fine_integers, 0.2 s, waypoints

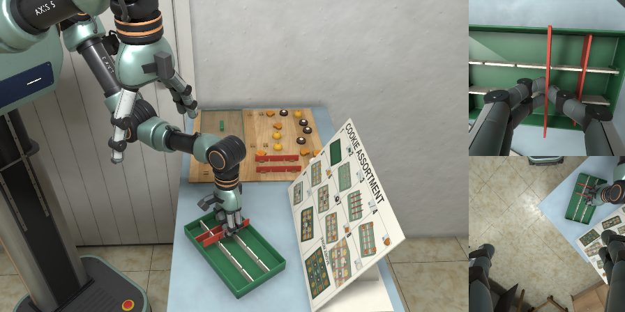R 624 -11 1379, 0 0 -100, 0 100 0, 126, tips 0 -75 146, 12 74 147, -12 74 147. L 583 213 914, 6 -9 -99, -95 31 -8, 0, tips 0 7 144, 12 -7 146, -12 -6 146. Base. Camera 1031 -353 1741, -47 62 -63, 80 60 0
62367,-1082,137856,2,-31390,27,12610,0,-7490,14558,1152,7364,14674,-1151,7364,14674,58252,21295,91357,18358,-25339,1705,0,0,746,14450,1151,-674,14598,-1152,-644,14621,0,0,0

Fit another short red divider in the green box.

62284,-1020,137863,1,-31404,13,12610,0,-7487,14560,1152,7360,14675,-1151,7360,14675,58338,21522,90704,18362,-25344,1709,78,0,-1263,13269,1151,986,13756,-1152,1109,13770,-40,-1,-11
